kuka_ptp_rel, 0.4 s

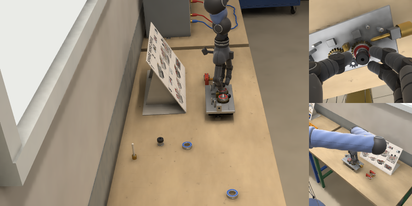R joints 82 60 -110 120 -68 -17 -94, 564 -349 111, 1 1 -100, -47 -88 -1, 27, tips 0 -26 176, 15 24 178, -15 25 178. Torso joints 930. Base. Camera 829 1416 1124, 2 -85 -52, -100 3 -8

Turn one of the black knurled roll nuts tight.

PTP_REL {A1 -0.06, A2 0.00, A3 0.00, A4 0.04, A5 0.02, A6 -0.06, A7 0.02}
GRIP(19.9)
SET_thumb({thumb_x 0.0, thumb_y 3.5, thumb_z -0.2})
SET_index({index_x 0.0, index_y -4.4, index_z -0.1})
SET_middle({middle_x 0.0, middle_y -4.6, middle_z -0.2})
